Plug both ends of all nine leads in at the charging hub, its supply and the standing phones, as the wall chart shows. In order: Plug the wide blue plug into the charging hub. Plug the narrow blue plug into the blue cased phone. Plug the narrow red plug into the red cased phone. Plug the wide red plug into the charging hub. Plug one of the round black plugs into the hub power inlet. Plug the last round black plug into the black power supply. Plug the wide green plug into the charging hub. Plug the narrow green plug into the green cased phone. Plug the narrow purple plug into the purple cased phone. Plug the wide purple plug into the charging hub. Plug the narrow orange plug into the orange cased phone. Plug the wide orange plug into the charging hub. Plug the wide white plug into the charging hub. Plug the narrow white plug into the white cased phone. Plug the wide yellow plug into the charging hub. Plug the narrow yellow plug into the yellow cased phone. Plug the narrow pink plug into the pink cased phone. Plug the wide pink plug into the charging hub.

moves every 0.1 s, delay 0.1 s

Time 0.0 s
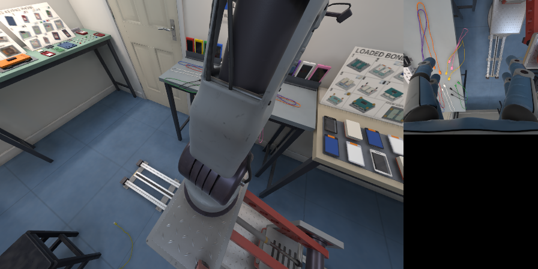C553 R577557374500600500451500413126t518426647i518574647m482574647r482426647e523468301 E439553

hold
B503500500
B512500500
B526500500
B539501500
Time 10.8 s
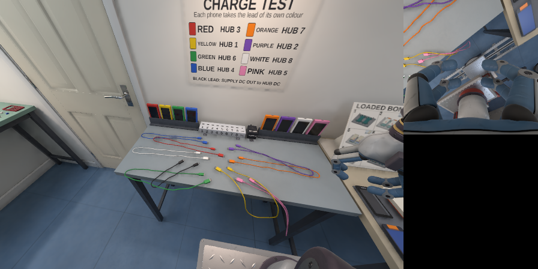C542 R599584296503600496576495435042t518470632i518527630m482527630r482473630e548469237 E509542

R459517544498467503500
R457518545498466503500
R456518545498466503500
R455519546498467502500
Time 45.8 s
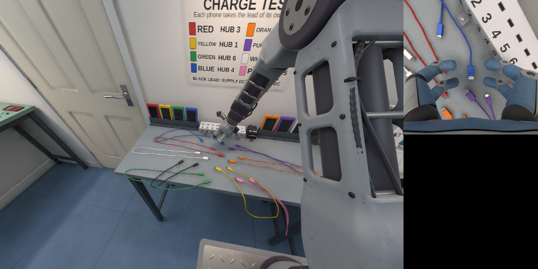C542 R528632386477595522570500572045t519469630i518531631m482531631r482469630e545499313 E509542

hold
R499501501t500503500i500498500m500498500r500501500
R497503503t500507500i500495500m500495500r500505500
R496506504t500510500i500491500m500491500r500508500
R496507504t500509500i500490500m500490500r500511500
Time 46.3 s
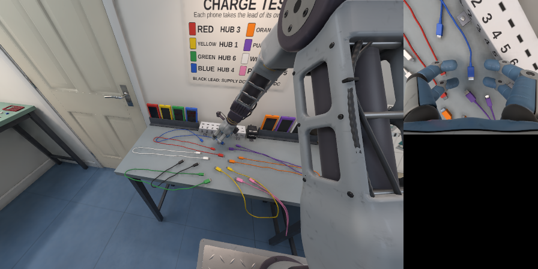C542 R528633387477595522570500572041t519472630i518529631m482529631r482470630e545500314 E509542

R496508504t500501499i500495498m500495498r500505498
R497509503t500495500i500499500m500499500r500500501
R498510502t500498500i500498500m500498500r500501500
R499510501t500502501r500503501
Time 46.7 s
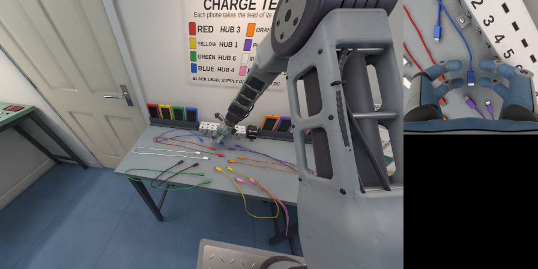C542 R526636388477595522570500572028t519477630i518521629m482521630r482479629e544503317 E509542

R499511500t500505500m500497500
R500510500t500505498i500493497m500493497r500507497
R500508500t500510496i500485493m500485493r500514493
R500505500t500501501i500500501m500500501r500499501
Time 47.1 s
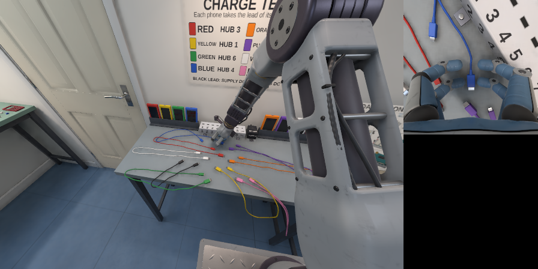C542 R526641388477595522570500572022t519480630i518519630m482519630r482482630e544505319 E509542

R500504500t500499502
Rm500506504r500494504
Rm500505502
Rm500506502
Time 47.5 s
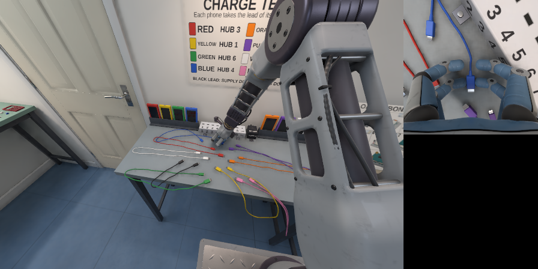C542 R526642389477595522570500572019t519482631i518517630m482516629r482483629e544506320 E509542

Ri500501500m500506503r500495503
Rm500506503
Rr500495503
Rt500505500i500496500m500499502r500501502
Rt500506500i500495500m500497501r500504501
Ri500495500m500496501
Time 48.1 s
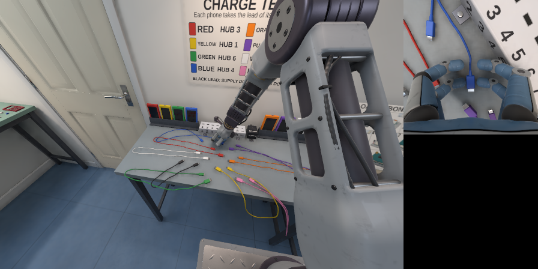C542 R526642389477595522570500572018t519484631i518517631m482518630r482483630e544506320 E509542

Rt500504500i500495500m500496501r500504501
Rt500503500i500495500m500496501r500504501
Ri500495500m500501501r500499501
Rt500503500i500495500
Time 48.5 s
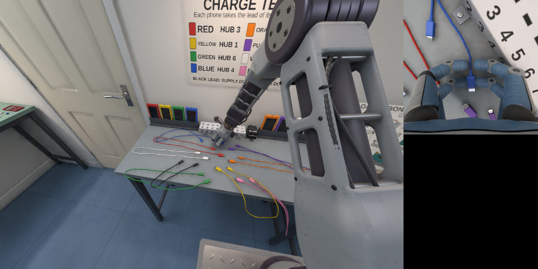C542 R526642389477595522570500572007t519489631i518511631m482515630r482486630e544506320 E509542

Rt500503500i500495500
Rt500504500i500495500
Rt500504500
Rt500504500
Rt500500499i500497498m500499500r500501500
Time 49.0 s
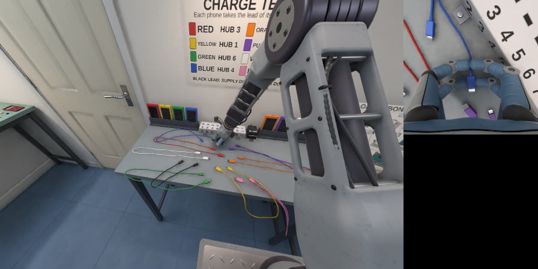C542 R526642389477595522570500572000t519493631i518506631m482515630r482486630e544506320 E509542

Rt500500498i500496497m500498500r500502500
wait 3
R501502498
R502501495
R503500491
R504499489
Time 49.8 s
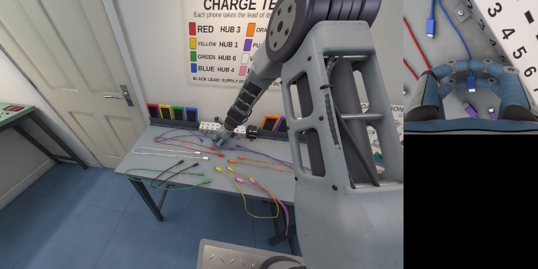C542 R526642387477595522570500572000t519492630i518505630m482515630r482486630e544506319 E509542

R505499488
R505500489r500502499
R504501491
R503501494
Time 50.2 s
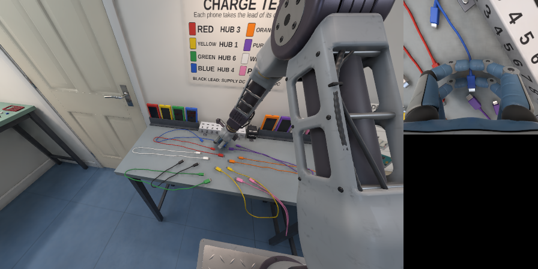C542 R528641383477595522570500572000t519492630i518505630m482515630r482486630e545504317 E509542

R502501497m500498499
hold
hold
hold
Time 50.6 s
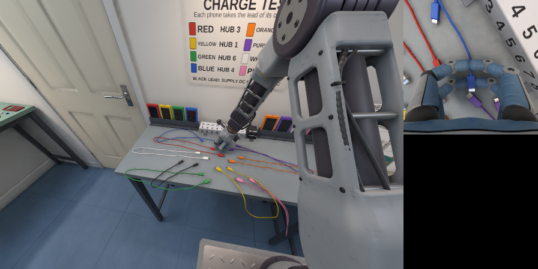C542 R529642382477595522570500572000t519492630i518505630m482515630r482486630e545503317 E509542

Rt500499500i500500499m500499500r500500499
R500500500t500491502i500510501m500506501r500493501
Rt500481501i500522501m500513501r500486501
Rt500479501i500524500m500516501r500484501
Ri500518500m500515501r500485501
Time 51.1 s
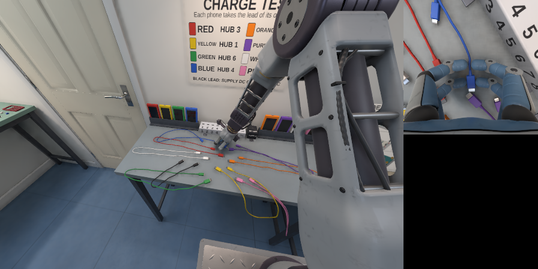C542 R529642382477595522570500572013t519484632i518513631m482519630r482482630e545503317 E509542

Rt500493500m500512500r500488500
R500500500m500509500r500491500
R500499500m500506501r500493501
R500495500t500500499r500496501
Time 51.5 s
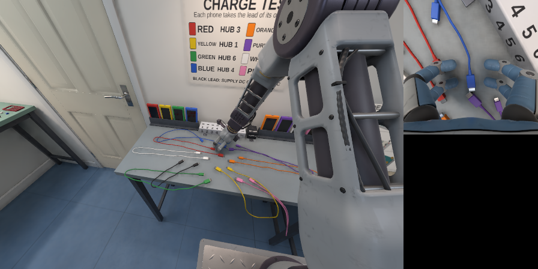C542 R529641382477595522570500572045t519469632i518530631m482533630r482467630e545503317 E509542

R500491500m500498501r500501501
R499489500499500499500m500496500r500505500
R498491501495500495500m500495500
R497492502491500491500
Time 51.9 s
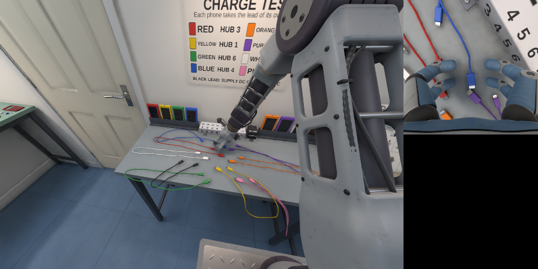C542 R529638382477595522570500572045t519469631i518530631m482534631r482465631e545501315 E509542

R497491503487500487500
R498491503487500486500
R498492503489501487500
R499495502492501491500
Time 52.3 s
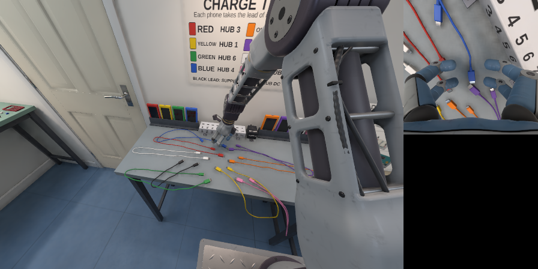C542 R528635382492599507570501572045t519469631i518530631m482531631r482468631e540502316 E509542

hold
hold
R500500500
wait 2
R499506500500498500500t500501500i500497500m500497500r500503500
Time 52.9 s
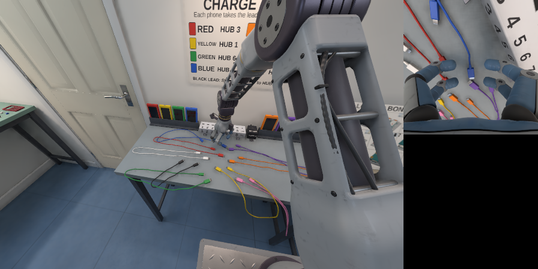C542 R528634383500600500570500571045t519469631i518530631m482531631r482468631e538504317 E509542

R499512500500496500500t500503500i500495500m500495500r500505500
R499516500500495500500i500495500m500495500r500505500
R499514499500495500500t500504500i500495500m500495500r500505500
R499514499500496500500t500505500i500495500m500495500r500505500
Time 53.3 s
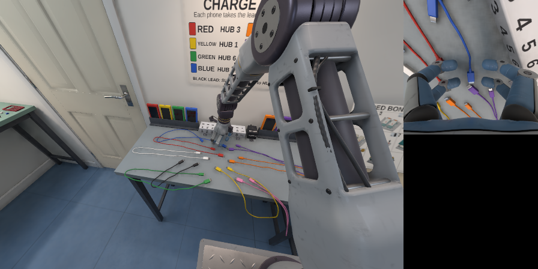C542 R528638383500600500566500575038t519472631i518526631m482527631r482473631e537506319 E509542

R500513500500497500500i500495500m500495500r500505500
R500511500t500503500i500495500m500495500r500505500
R500508500t500503500i500495500m500495500r500505500
R500506500t500503500i500495500m500495500r500505500
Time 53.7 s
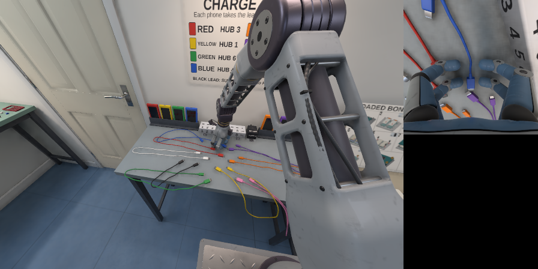C542 R528643382500600500564500577028t519476631i518521631m482521631r482478631e537509321 E509542

R500505500t500504500i500495500m500495500r500505500
Rt500504500i500495500m500495500r500505500
Rt500504500i500495500m500496500
Rt500504501i500496501m500496501r500504501
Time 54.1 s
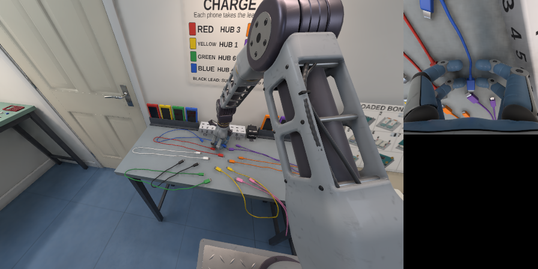C542 R527643383500600500564500577018t519481630i518515630m482516630r482484630e537509322 E509542

Rt500504501i500496501m500496501r500504501
Rt500504501i500496501m500501501r500499501
Rt500504500i500495500
Rt500504500i500495500
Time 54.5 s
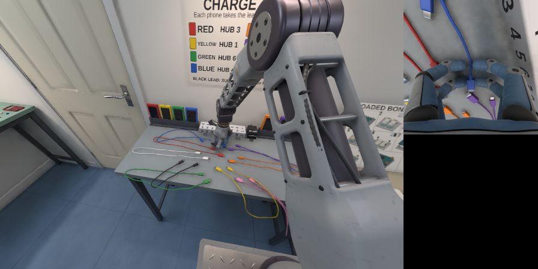C542 R527643383500600500564500577009t519485630i518510630m482514630r482485630e537509322 E509542

Rt500504500i500495500
Rt500504501i500496501
Ri500496501
Rt500503501i500496501
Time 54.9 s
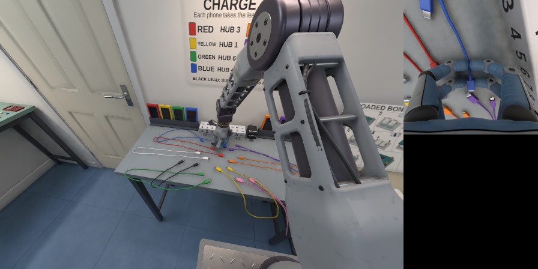C542 R527643383500600500564500577000t519490630i518506630m482515630r482484630e537509322 E509542

Rt500504500i500495500
Ri500495500
Rt500502498i500495497m500496498r500504498
Rt500507494i500487491m500487493r500513493
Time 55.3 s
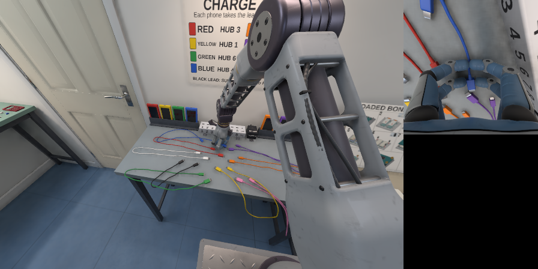C542 R527643383499600501564500577000t519491631i518505631m482515630r482484630e537509322 E509542

Rt500513491i500480485m500480488r500520488
Rt500514490i500479484m500480487r500521487
Rt500513491i500479485m500480488
Rr500520488
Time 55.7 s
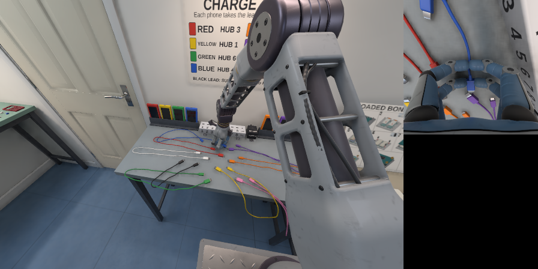C542 R527644383499600500564500577000t519491629i518504629m482513629r482486629e537509322 E509542

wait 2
R500492499502501500500
R499480498506503501500
R499469498514509504500t500513491r500521488
R499466500521515507500
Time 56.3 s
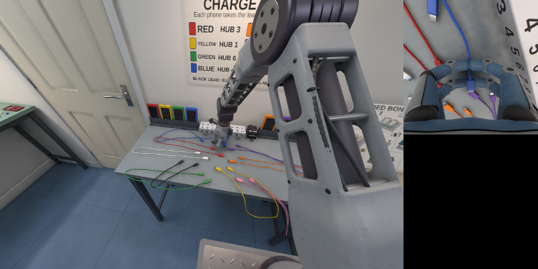C542 R527639382498600506566496575000t519491630i518504630m482513629r482485629e537506319 E509542

R499465501526518509500t500514491
R497467504527518510500m500480487r500521487
R497469508526518510500i500478484
R497472512526517509500
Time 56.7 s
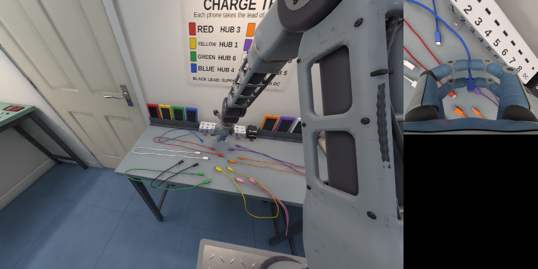C542 R526625384492591541583483553000t519492630i518505630m482513629r482486630e539493305 E509542

R497475516527516509500
R497479520527516510500i500478483
R498484525526516510500
R498490528526515510500
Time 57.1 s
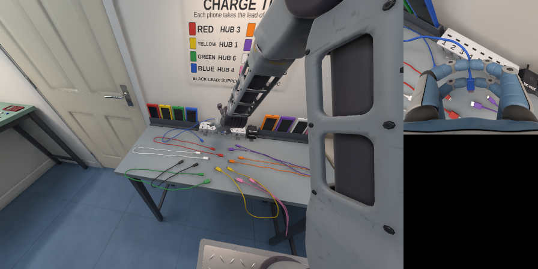C542 R525615392495569572595481525000t519492630i518505631m482513629r482486630e538489300 E509542

R499495531527514509500
R499500532527513508500
R500505532527512507500
R501509530527512507500
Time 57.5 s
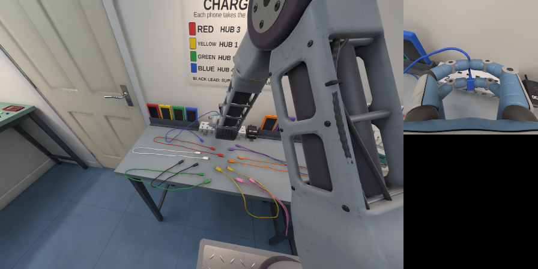C542 R525612405504539592599488500000t519492630i518505631m482513629r482486630e532498310 E509542

R501512525526510506500
R501512518524508505500
R502511511519506504500i500477482
R501509507514504502500
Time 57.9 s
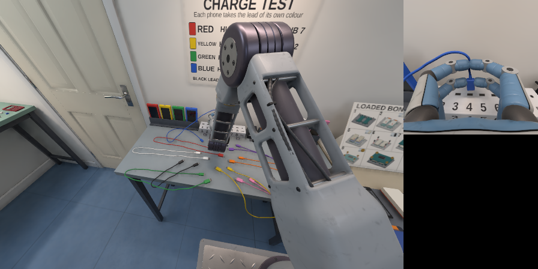C542 R526615414515507599599499485000t519492630i518505631m482513629r482486630e525518325 E509542

R500506504r500521487
R500505502503501500500m500479487
R500503500
R500504500
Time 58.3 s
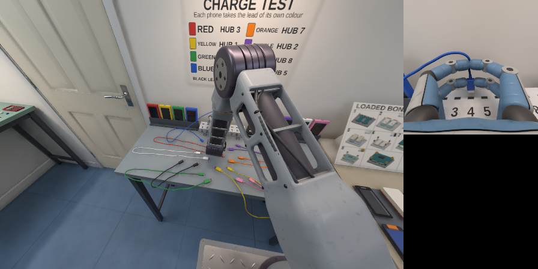C542 R527617416517498598598502483000t519492630i518505631m482513630r482486630e522527330 E509542

R500502500
hold
R500501500
R500501500
hold
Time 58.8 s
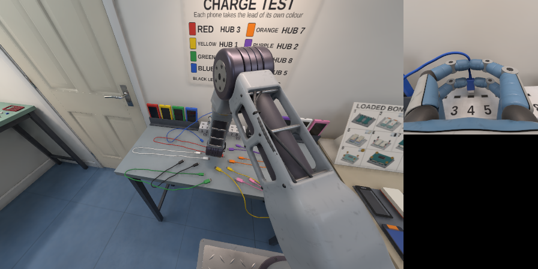C542 R526617416518498598598502483000t519492630i518505631m482513630r482486630e522528330 E509542

hold
hold
R500501500
R499503499
R499506499501501499500
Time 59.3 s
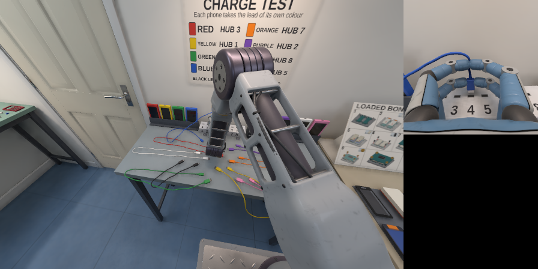C542 R526618416518498598598502483000t519492630i518505631m482513630r482486630e522528330 E509542

R499507499
R499507500
R500505500
R500506500
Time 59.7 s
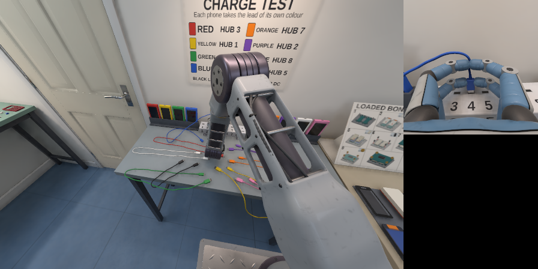C542 R526620415518497598598501482000t519492630i518505631m482513630r482486630e521531331 E509542

R500507500
R500508500
R500509500r500522486
R500510499
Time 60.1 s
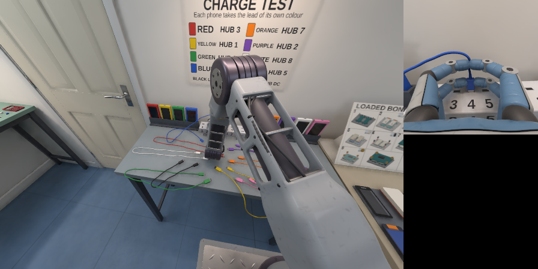C542 R526622416518496598598501482000t519492630i518505631m482513630r482486630e521533332 E509542

R500512499
R500512499
R500512500
R500514500
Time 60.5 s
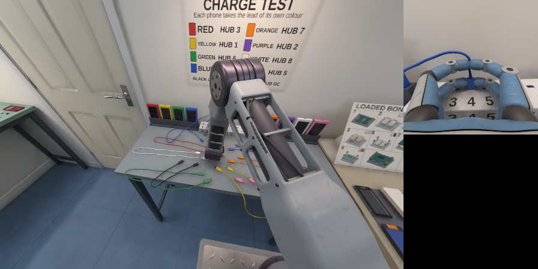C542 R526623416518496598598501482000t519492630i518505631m482513630r482486630e520534333 E509542

R500500500500500500500
R500499500499500500500
R500500500
Rt499514490r500521487
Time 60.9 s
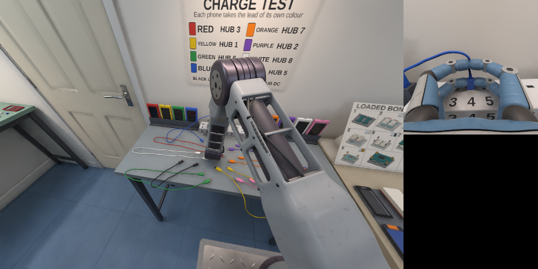C542 R526623415519497598598501482000t519492630i518505631m482513630r482487629e520534333 E509542

hold
hold
R500501499i500478482
R500500498t500506495i500488489m500488492r500512493
Rt500491500i500509497m500504498r500496499
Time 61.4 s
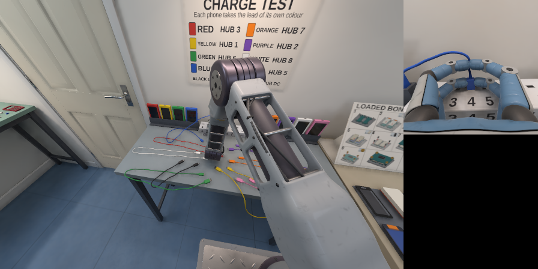C542 R526623415519497598598501481000t518492630i518505631m482513630r482487629e520534333 E509542

R499499496t500479502i500524499m500517500r500484501
R499499492t500476502i500528500m500519501r500482501
R498497487499499500500t500484500i500522501m500517501r500484501
R496495485496498501500t500494499i500510500m500507500r500493500
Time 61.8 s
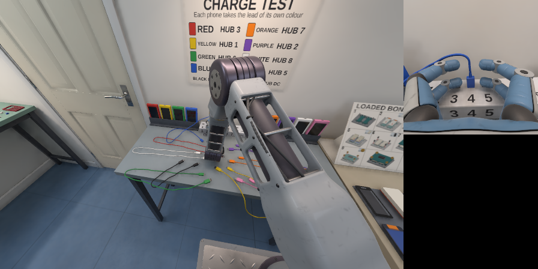C542 R526623413518497598598501482038t518471632i518526631m482527630r482473630e520533332 E509542

R493491484492497501500i500502500m500502500r500498500
R492489490485495503500
R492489496479493505500
R492489500477492506500
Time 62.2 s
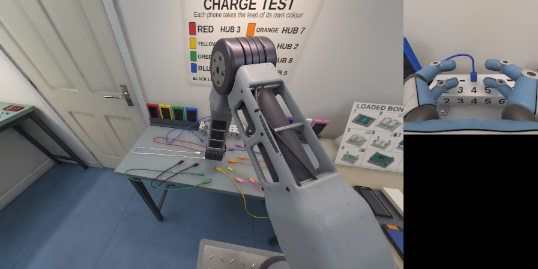C542 R523620408513512598599502487046t518469631i518531630m482531630r482469630e520523327 E509542

R490491500477492506500
R488492500477492505500
R487493500477491503500
R485496499477490501500
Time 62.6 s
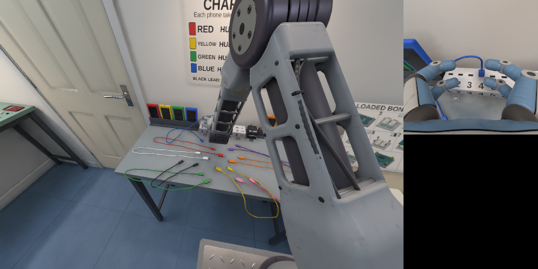C542 R518618408500542591600507496046t518469631i518531630m482531630r482469630e527506316 E509542

R484499497477489500500
R482502494477489499500
R482504492477489498500
R481507490477489496500
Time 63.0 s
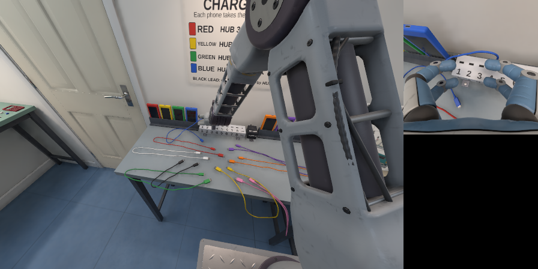C542 R511618406489568572599507509046t518469631i518531630m482531630r482469630e531498310 E509542

R482509489476488494500
R481512488476488493500
R483513487476488491500
R484516487476489489500
